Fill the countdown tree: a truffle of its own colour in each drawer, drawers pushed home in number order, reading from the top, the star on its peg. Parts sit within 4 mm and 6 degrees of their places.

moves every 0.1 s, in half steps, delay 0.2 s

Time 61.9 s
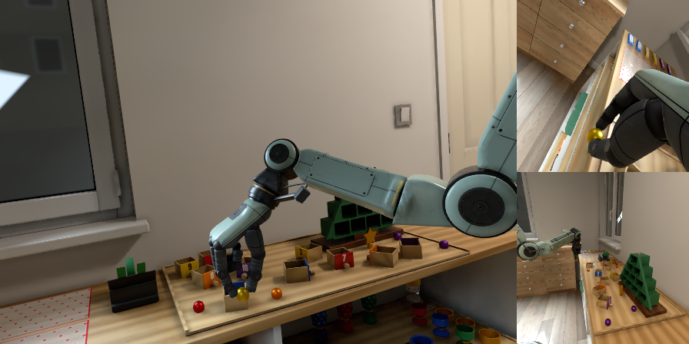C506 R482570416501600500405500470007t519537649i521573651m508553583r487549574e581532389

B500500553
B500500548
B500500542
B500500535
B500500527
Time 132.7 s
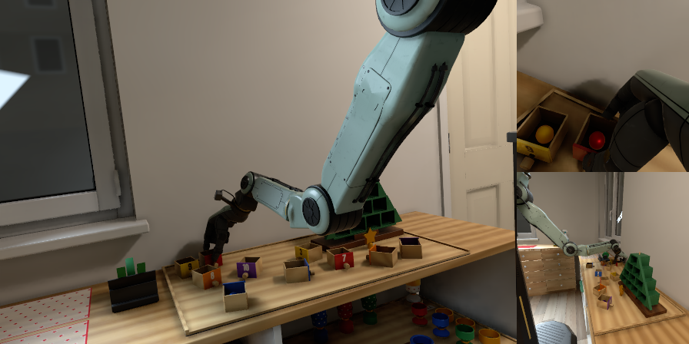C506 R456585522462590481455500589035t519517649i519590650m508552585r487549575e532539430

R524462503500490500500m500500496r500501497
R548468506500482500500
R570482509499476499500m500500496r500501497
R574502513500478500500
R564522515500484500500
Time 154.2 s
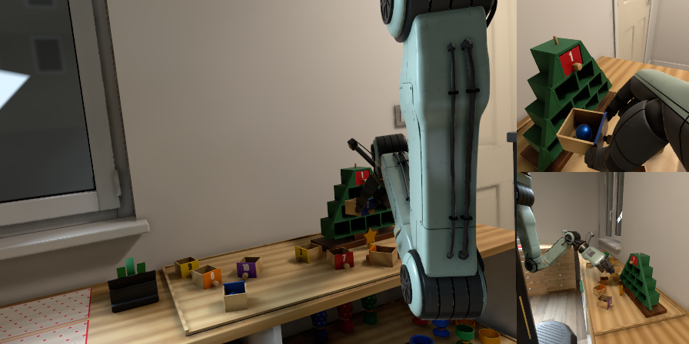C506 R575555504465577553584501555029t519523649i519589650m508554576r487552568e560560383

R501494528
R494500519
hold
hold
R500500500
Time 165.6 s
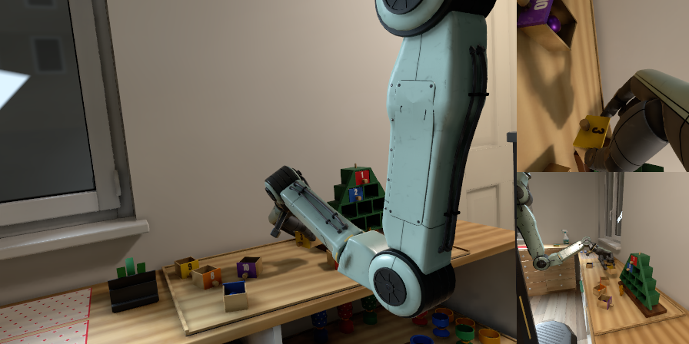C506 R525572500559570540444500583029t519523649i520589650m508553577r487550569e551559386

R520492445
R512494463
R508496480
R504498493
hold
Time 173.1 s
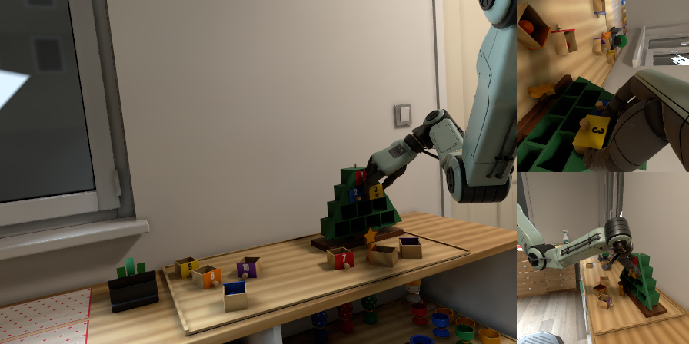C506 R589549533473572564408501460033t520521649i520591650m508554576r487552567e609532434

Rt500495500i500504500m500500501r500500501
Rt499491500i499509500m500499506r500498505
Ri499508500m500499507r500499506
Rt499495500i499503500m500500507r500499506
R501500496t499500500i499498500m500500507r500499506
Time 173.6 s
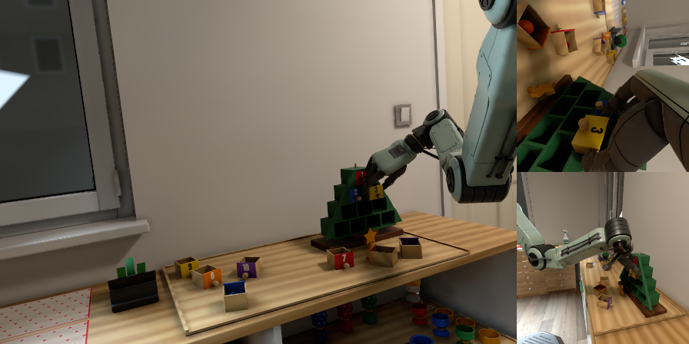C506 R589549533473572564408501460041t520515649i520598650m508553579r487551570e609532434

R505500488t500502500i500498500m500499506r500498505
R509500481t500503500m500499505r500498505
R512500475
R522502479501504501500
R538502488507510504500
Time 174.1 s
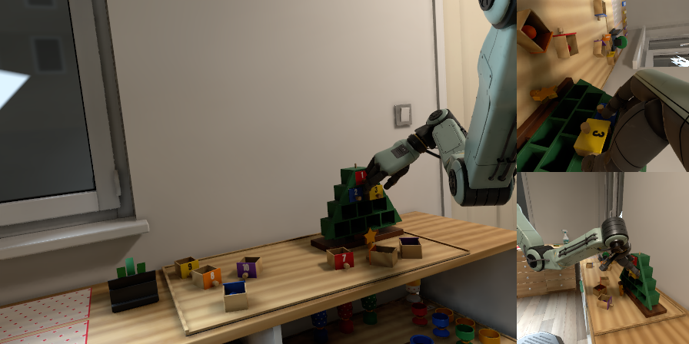C506 R591549530473572564408501460042t520514648i520598650m508552589r487548579e609533432

R541502499509510505500
R532502510507506504500
R519502517
R502500521
R491498522
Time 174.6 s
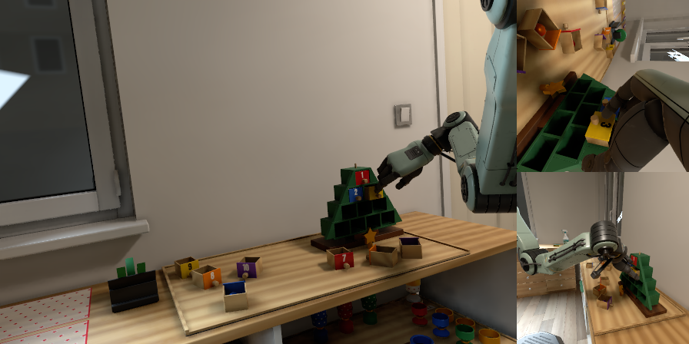C506 R600550529475567570406500466041t519515649i520598650m508552590r487548580e612536427

R490500520
R491500519
R492498517
R495500512
R497500506
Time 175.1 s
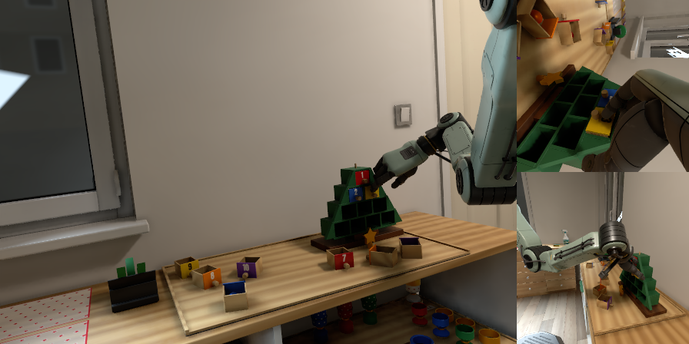C506 R598550535475567570406500466041t519515649i520598650m508552590r487548580e612533431

hold
hold
hold
R499500501500502500500i499501500
hold
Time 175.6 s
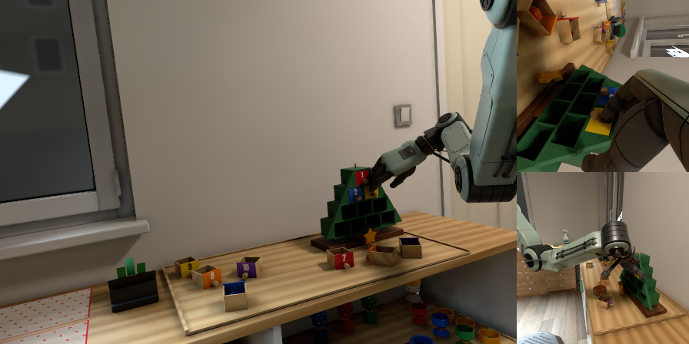C506 R597550536475567570406500466041t519515649i520597650m508552590r487548580e612532432

hold
hold
Ri498501499
hold
hold
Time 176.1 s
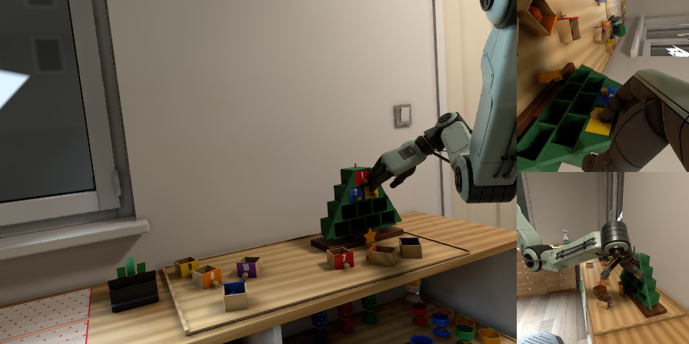C506 R597550536475567570406500466041t519515649i520597650m508552590r487548580e612532432

R503500494i499501500
R506502481501500501500
R501514466506494508500
R488532454512488516500i501500500
R467552453510486512500
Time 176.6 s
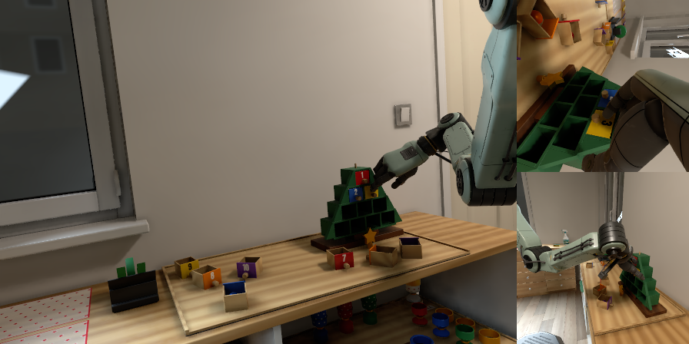C506 R598550533474566570406499465041t519515649i518598649m508552590r487548580e612533431

R446568456502488504500
R433570466493492493500
R432566476485500487500
R448552485485504487500
R470536492491504489500
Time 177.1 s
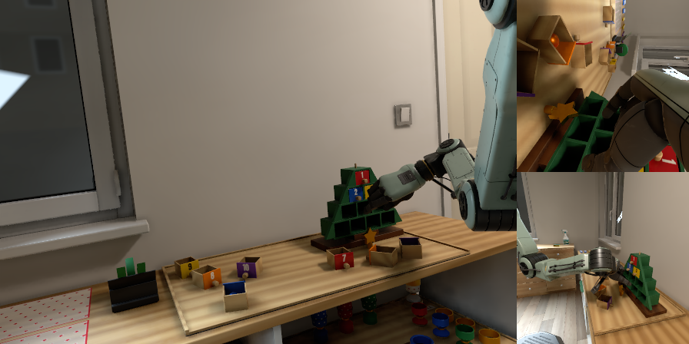C506 R585566522465564568410497457041t519515649i519598649m508552590r487548580e607543420

R487520496495502493500
R496508499
hold
hold
R500500500
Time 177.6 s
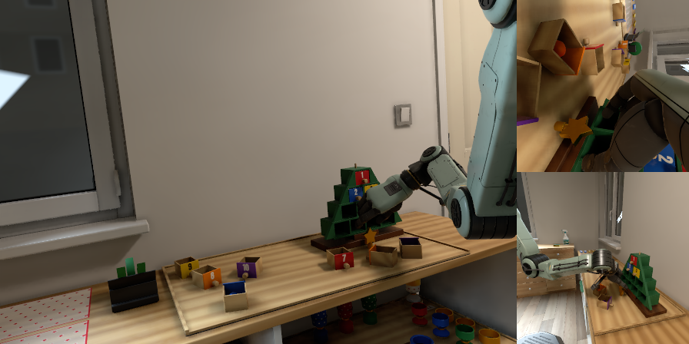C506 R579574520471571565409500459041t519515649i519598649m508552590r487548580e601545417

R500508500
R500518500
R500530500
R501536499499500501500
R500534497
R501526499
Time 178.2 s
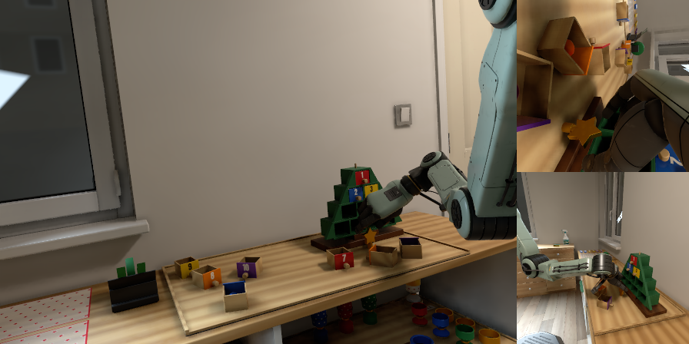C506 R579579520471571564409500459041t519515649i519598649m508552590r487548580e601546417

R500520500
R500516500
hold
hold
hold
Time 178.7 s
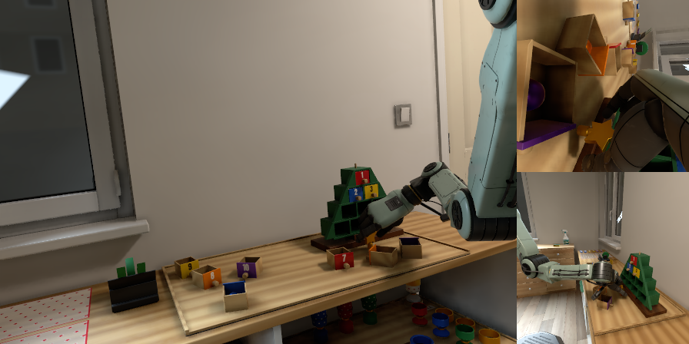C506 R579585520471571564409499459041t519515649i519598649m508552590r487548580e601546416

Rt500503500i500496500
Rt500505500i500495500
hold
Rt500504500i500496500
Rt500504500i500496500
Ri500496500
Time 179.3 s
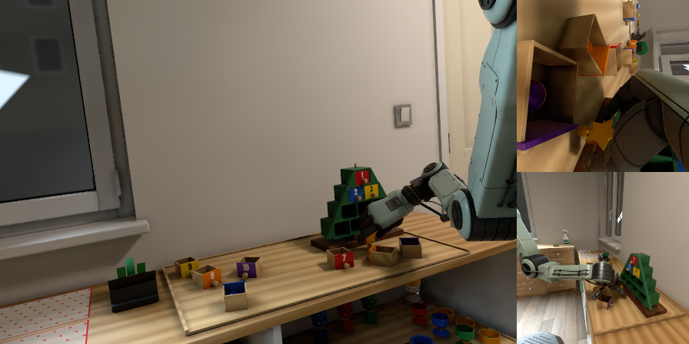C506 R579585520471571564409499459035t520519649i519593649m508552590r487548580e601546416

Rt500503500i500496500
Rt500503500i500497500
Rt500504500i500497500
Rt500504500i500497500
Rt500504500i500497500
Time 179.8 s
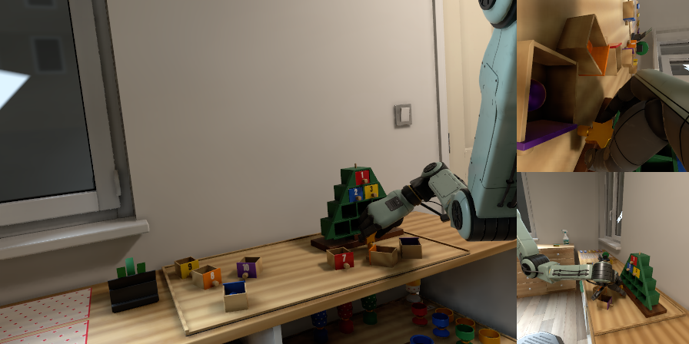C506 R579585520471571564409499459028t519523649i520588649m508552590r487548580e601546416

Rt500504500i500497500
Rt500504500i500497500
Rt500504500i500497500
Rt500504500i500497500
Rt500504500i500497500
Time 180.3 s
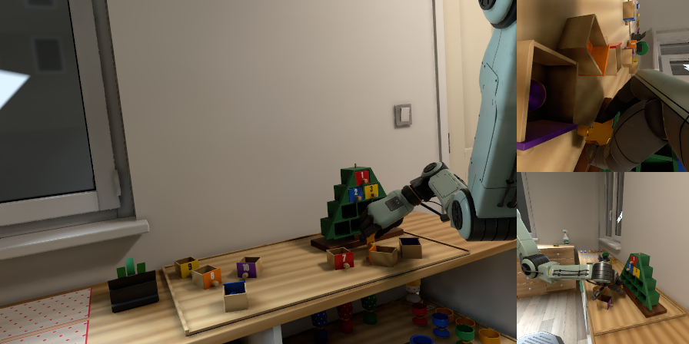C506 R579585520471571564409499459020t520529649i520584649m508552590r487548580e601546416

Rt500504500i501497500
Rt499504500i500497500
Rt499500500i500501500
Rt500504499i500496499m500500499r500500499
Rt501508498i501492498m500499496r500500496
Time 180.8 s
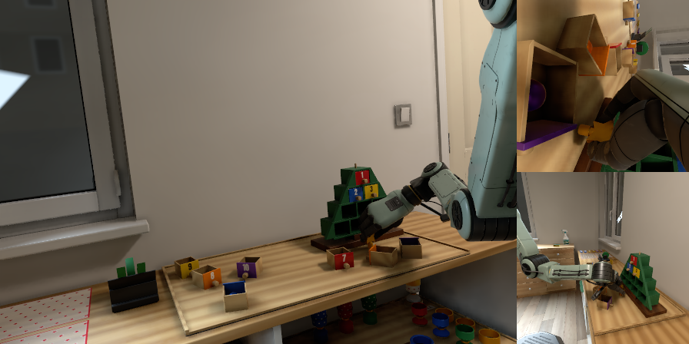C506 R579585520471571564409499459014t520534649i520581650m508552590r487548580e601546416

Rt501510497i501490498
R499496499m500500496r500500496
R499486499t501510498i501490498m500500496r500500497
R496474496500502500500m500500496r500500497
R488464492500506500500t501506499i501493499m500500496r500500497
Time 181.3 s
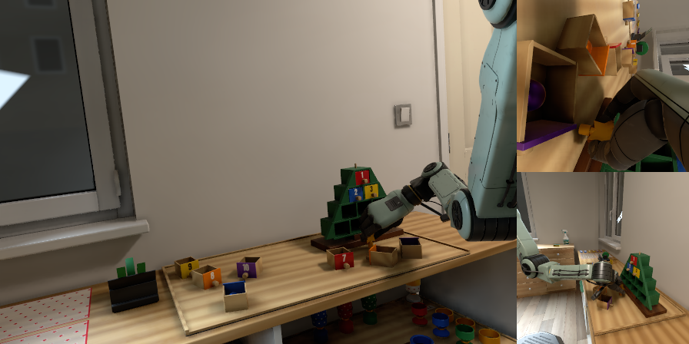C506 R579584520471571564409500459011t519536648i520580650m508552586r487548576e601546416

R468462482500512500500t501504499i501496499m500500496r500501497
R443464470500518500500
R420466463500522500500i501495499m500501498r500501498
R402466462501522501500t501506499i501494499m500501498r500501498
R392468470501518501500t501507499i501493499m500501498r500501498
